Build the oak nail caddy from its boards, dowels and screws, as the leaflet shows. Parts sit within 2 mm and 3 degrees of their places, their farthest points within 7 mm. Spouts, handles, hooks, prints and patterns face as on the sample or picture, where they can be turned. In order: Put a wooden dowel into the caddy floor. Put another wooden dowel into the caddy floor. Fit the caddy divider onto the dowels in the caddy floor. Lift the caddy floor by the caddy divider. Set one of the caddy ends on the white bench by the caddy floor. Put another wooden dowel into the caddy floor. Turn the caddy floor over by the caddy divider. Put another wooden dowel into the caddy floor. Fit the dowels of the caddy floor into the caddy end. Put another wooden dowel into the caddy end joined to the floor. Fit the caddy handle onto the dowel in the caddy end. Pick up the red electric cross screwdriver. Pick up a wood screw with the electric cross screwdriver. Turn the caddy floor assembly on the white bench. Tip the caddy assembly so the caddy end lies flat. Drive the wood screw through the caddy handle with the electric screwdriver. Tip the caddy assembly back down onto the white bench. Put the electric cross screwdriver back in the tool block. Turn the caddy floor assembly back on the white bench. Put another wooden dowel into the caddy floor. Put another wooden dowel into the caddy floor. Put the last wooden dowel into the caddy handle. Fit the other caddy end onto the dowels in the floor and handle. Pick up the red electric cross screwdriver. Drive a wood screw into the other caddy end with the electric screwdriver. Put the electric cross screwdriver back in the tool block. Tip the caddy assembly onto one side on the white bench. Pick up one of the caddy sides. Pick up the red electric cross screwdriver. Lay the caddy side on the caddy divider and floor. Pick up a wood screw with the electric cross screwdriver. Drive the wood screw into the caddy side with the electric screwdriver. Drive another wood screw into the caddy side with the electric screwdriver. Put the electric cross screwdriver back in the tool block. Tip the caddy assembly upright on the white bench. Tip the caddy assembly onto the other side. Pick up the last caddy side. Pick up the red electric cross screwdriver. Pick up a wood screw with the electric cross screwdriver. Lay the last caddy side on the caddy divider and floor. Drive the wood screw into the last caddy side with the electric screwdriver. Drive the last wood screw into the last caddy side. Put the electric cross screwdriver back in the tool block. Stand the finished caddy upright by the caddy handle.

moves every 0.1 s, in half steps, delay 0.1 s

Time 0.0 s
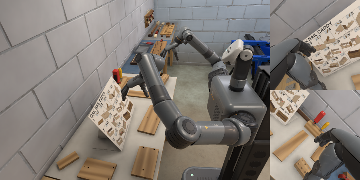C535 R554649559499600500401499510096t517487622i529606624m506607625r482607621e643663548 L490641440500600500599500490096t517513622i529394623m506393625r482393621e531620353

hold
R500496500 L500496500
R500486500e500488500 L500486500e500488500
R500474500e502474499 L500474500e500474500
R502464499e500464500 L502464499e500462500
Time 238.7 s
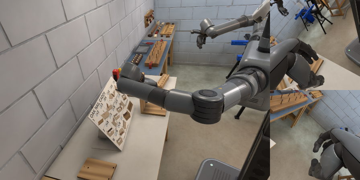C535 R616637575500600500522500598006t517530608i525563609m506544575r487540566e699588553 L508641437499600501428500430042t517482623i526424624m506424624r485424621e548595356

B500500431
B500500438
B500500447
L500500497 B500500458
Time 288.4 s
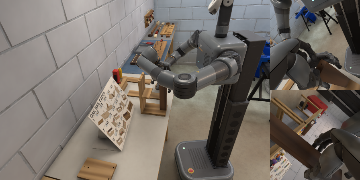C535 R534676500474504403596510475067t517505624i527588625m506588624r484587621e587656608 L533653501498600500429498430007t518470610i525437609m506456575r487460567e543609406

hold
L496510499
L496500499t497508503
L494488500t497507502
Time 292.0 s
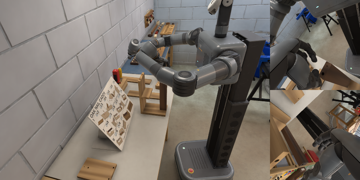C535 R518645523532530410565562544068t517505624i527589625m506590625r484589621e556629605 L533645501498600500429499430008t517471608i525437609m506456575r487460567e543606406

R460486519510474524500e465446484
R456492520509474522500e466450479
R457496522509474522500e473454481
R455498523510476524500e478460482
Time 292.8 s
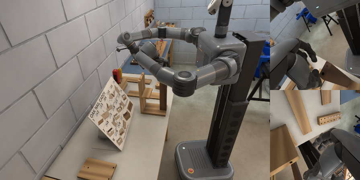C535 R499643533549555432518569570068t517505624i527589625m506590625r484589621e544608597 L533645501498600500429499430008t517471608i525437609m506456575r487460567e543606406

R459496521510474524500e491460486
R459498521510476524500e494458487
R457496522510476524500e496460489
R459496521510474524500e499462490
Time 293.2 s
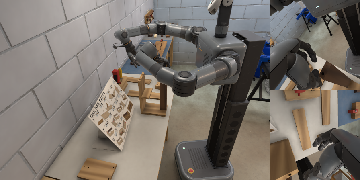C535 R491643538550567445495566575068t517505624i527589625m506590625r484589621e543601595 L533645501498600500429499430008t517471608i525437609m506456575r487460567e543606406

R459498521508474525500
R459498521508474525500
R459498521510474526500
R459498521510476524500
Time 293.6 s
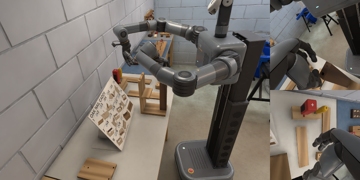C535 R480643544545581461465556575068t517505624i527589625m506590625r484589621e542595593 L533645501498600500429499430008t517471608i525437609m506456575r487460567e543606406

R459496521510476524500
R460498521508474525500
R460498521508474525500
R461500523510474524500
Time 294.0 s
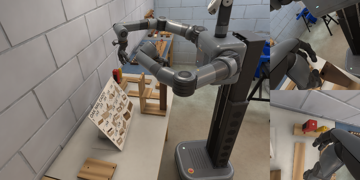C535 R471642549536590475441542569068t517505624i527589625m506590625r484589621e543593593 L533645501498600500429499430008t517471608i525437609m506456575r487460567e543606406

R463504522510474524500
R464510520508474525500
R464514520508474525500
R466520519510474524500
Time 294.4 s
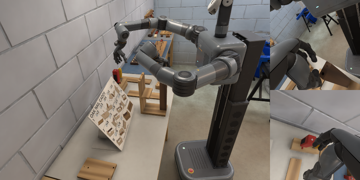C535 R463644553524596486424528559068t517505624i527589625m506590625r484589621e545593595 L533645501498600500429499430008t517471608i525437609m506456575r487460567e543606406

R467522521510476524500
R467522521508474525500
R466524519507474523500
R469526520507476523500
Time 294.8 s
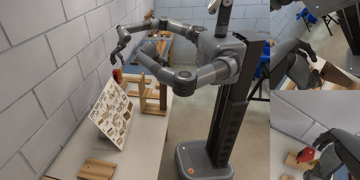C535 R455649558508600496411509544068t517505624i527589625m506590625r484589621e547594599 L533645501498600500429499430008t517471608i525437609m506456575r487460567e543606406

R472530517507478521500
R478536515505484517500
R484542509504488511500
R489542506502494506500
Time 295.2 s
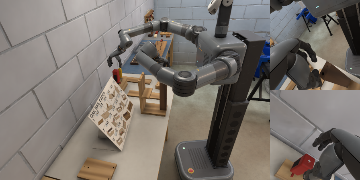C535 R449656562494600501405494530068t517505624i527589625m506590625r484589621e549598602 L533645501498600500429499430008t517471608i525437609m506456575r487460567e543606406

R494540502
R497530499
R500518500
hold
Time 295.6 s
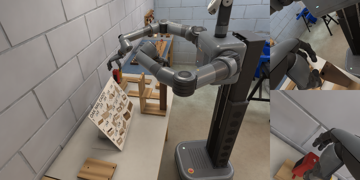C535 R447664562493600501404493529068t517505624i527589625m506590625r484589621e549601602 L533645501498600500429499430008t517471608i525437609m506456575r487460567e543606406

R500500500
R500500500
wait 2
R502502499501500502500
R503504501
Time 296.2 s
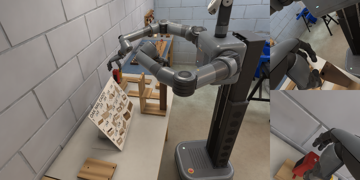C535 R447664562493600501405493529068t517505624i527589625m506590625r484589621e549601602 L533645501498600500429499430008t517471608i525437609m506456575r487460567e543606406

R505510503501500502500
R505518503501500504500
R504526501
R503534501
